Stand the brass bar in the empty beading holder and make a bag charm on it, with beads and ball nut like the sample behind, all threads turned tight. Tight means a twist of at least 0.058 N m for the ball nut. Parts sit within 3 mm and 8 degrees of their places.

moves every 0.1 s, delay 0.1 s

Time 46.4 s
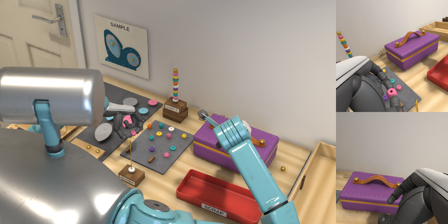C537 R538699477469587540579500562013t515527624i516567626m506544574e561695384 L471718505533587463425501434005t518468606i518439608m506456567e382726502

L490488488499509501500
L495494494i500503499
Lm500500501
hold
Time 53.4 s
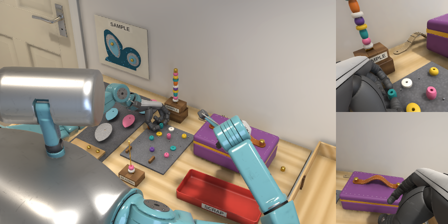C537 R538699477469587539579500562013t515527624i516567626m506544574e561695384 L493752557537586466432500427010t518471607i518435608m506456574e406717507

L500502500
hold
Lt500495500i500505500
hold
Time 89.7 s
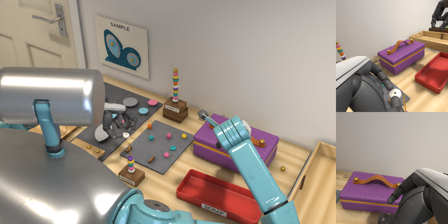C537 R538699477469587540579500562013t515527624i516567626m506544574e561695384 L467712498538584462422508438007t518469607i518438608m507456568e370716509

L505502494503500495500
L503502496
L502502498
L501503500
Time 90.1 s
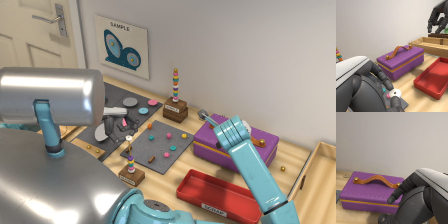C537 R538699477469587539579500562013t515527624i516567626m506544574e561695384 L469713496543583465422515439007t518469607i518438608m507456568e370719506

L500503500
L500503500
L500504500
L500506500
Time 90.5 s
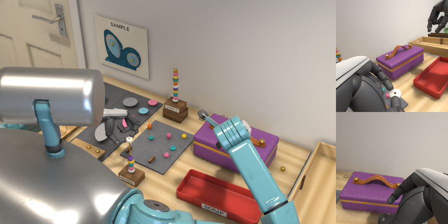C537 R538699477469587540579500562013t515527624i516567626m506544574e561695384 L469714496543583465422515439007t518469607i518438608m507456568e370720506

L500508500
L500510500
L500512500
L500515500
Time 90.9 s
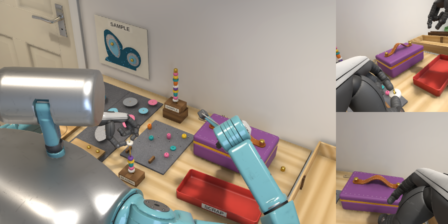C537 R538699477469587539579500562013t515527624i516567626m506544574e561695384 L469718496543583465422514439007t518469607i518438608m507456568e368721504

L500517501
L500518500
L500518500
L500517500
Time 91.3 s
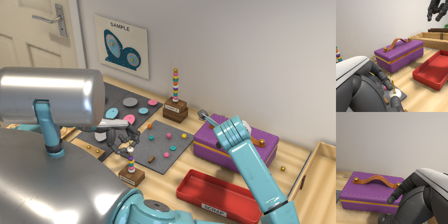C537 R538699477469587539579500562013t515527624i516567626m506544574e561695384 L469725496543583465422514439007t518469607i518438608m507456568e365724501

L500513500
L500509500i500502499
L500505501t500499500i500501500
L500503500t500501500i500499500
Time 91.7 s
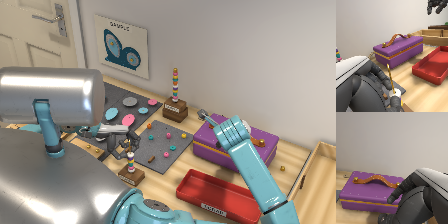C537 R538699477469587540579500562013t515527624i516567626m506544574e561695384 L469730496543583465422514439007t518469607i518438608m507456568e363725498

Lt500502500i500498500
Lt500503500i500497500
Lt500503500i500497500
Lt499503500i499496500m500500503
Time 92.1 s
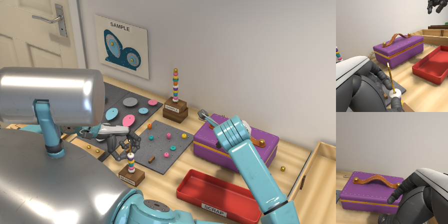C537 R538699477469587540579500562013t515527624i516567626m506544574e561695384 L469730496543583465422514439010t518471607i518436608m507456568e363726498

Lm500500505
Lt499501500m500500505
L499500501
L494499505m500500502
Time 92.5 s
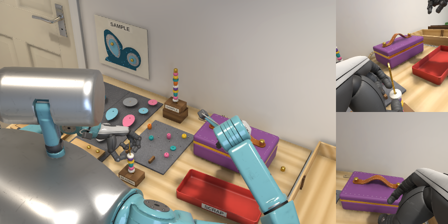C537 R538699477469587540579500562013t515527624i516567626m506544574e561695384 L469730496543583465422514439014t517473607i517433608m507456572e363726498

L488497510t500498500i500503500
L486498519500499500500t500498499i500503499
L488501527499498500500t500499500i500502499e484486504
L497507537498495501500t500499500i500502499e495490506
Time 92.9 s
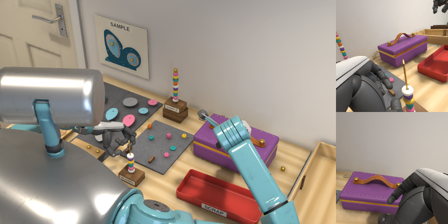C537 R538699477469587540579500562013t515527624i516567626m506544574e561695384 L464730502543583465423514438011t517472606i517435608m507456574e358723498

L507512545497493502500t500497499i500503499m500500498
L513515548497492502500t500499500i500501500m500500501
L514515548497492501500
L514515548497492501500i500499500
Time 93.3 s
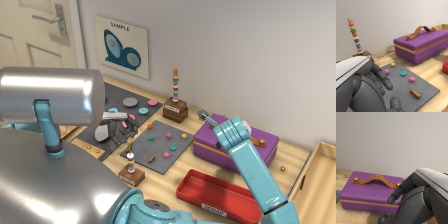C537 R539699477469587539579500562013t515527624i516567626m506544574e561695384 L468735521545583466429510430009t517470606i518437607m507456573e360720501

L514515548497492502500i500499500
L514516548497491502500
L514516548498491502500
L513514545498492501500
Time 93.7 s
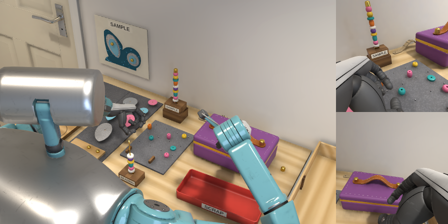C537 R538699477469587539579500562013t515527624i516567626m506544574e561695384 L473741541547582467437504422010t517471606i518436608m507456575e371721505

L512512540498493501500
L509510531499494501500
L506507522499496501500
L503504512
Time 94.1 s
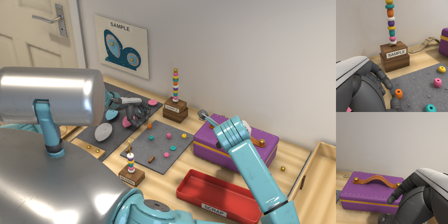C537 R539699477469587539579500562013t515527624i516567626m506544574e561695384 L478746557548582468445500417010t517471606i518436608m507456575e383719508

hold
hold
hold
hold
L507502496
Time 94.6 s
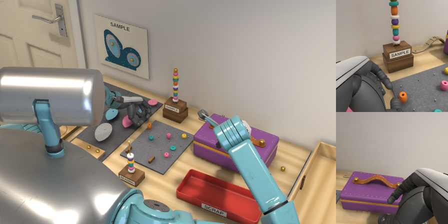C537 R538699477469587540579500562013t515527624i516567626m506544574e561695384 L478747559548582468445500416010t517471606i518436608m507456575e385718509

L513505492
L512510492
L506513496
L502512498
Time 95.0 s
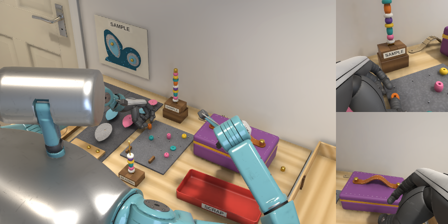C537 R539699477469587539579500562013t515527624i516567626m506544574e561695384 L482749556548582469445500416010t517471606i518436608m507456575e387719508

L501509499
L500505500
hold
hold
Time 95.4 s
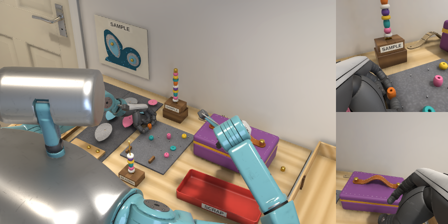C537 R538699477469587539579500562013t515527624i516567626m506544574e561695384 L483753556548582469445500416010t517471606i518436608m507456575e388721507

Lt500497500i500503500
L500501500t500495500i500505500
hold
Li500505500
Lt500502499i500501499
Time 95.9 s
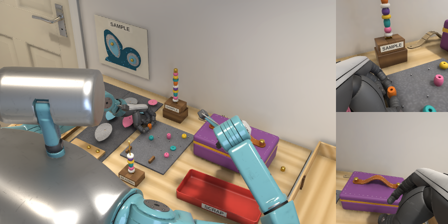C537 R538699477469587540579500562013t515527624i516567626m506544574e561695384 L483753556548582469445500416005t517467607i518439608m507456575e388721507

Lt500500498i500502498m500500497
hold
Lt500497499i500502499m500500497
Li500502500m500500497
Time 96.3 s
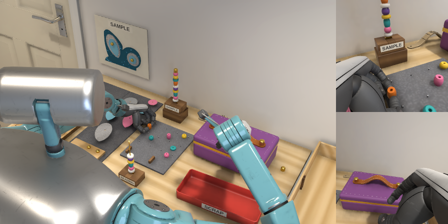C537 R538699477469587539579500562013t515527624i516567626m506544574e561695384 L483753556548582469445500416005t517468605i518440607m507456572e388721507

Lm500500497
Lm500500497
L500499500t501498499i501503499m500500497
L500496500
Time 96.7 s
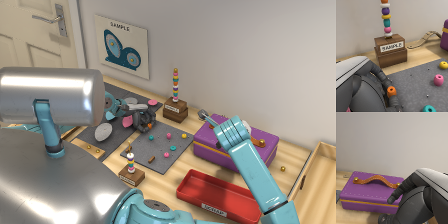C537 R538699477469587539579500562013t515527624i516567626m506544574e561695384 L483753556548582469445500416004t517467606i518440607m507456569e388721507

L500491500
L500483500
L499476498
L496473488500502500500
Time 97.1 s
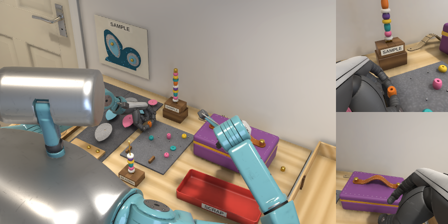C537 R538699477469587539579500562013t515527624i516567626m506544574e561695384 L483749556548582469445500416003t518467606i519441607m507456567e388720508

L494472477500505500500
L490473466500508500500
L488474459500509500500
L487476455499510500500e477496500
